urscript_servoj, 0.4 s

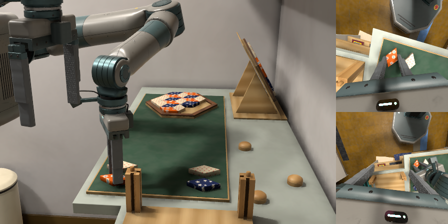R joints 121 46 -92 118 -62 98 -107, 475 -219 263, 0 0 -100, 0 100 0, 128. L joints 101 13 -104 111 -84 75 -45, 490 -21 31, 0 0 -100, -63 77 0, 40. Torso joints 586. Base. Camera 940 -812 500, -35 88 -32, 93 37 0
servoj([2.1037, 0.8070, -1.6034, 2.0536, -1.0785, 1.7068, -1.8665]) # right
rq_move(0) # right
servoj([1.7641, 0.2338, -1.8212, 1.9435, -1.4654, 1.3150, -0.7814]) # left
rq_move(176) # left
set_torso([0.586])
set_base([0.000, 0.000, 0.0000])

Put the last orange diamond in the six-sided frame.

servoj([2.1039, 0.8062, -1.6034, 2.0537, -1.0783, 1.7067, -1.8657]) # right
servoj([1.8037, 0.2807, -1.7901, 1.9706, -1.4192, 1.3473, -0.8236]) # left
rq_move(254) # left
set_base([0.000, 0.000, 0.0001])
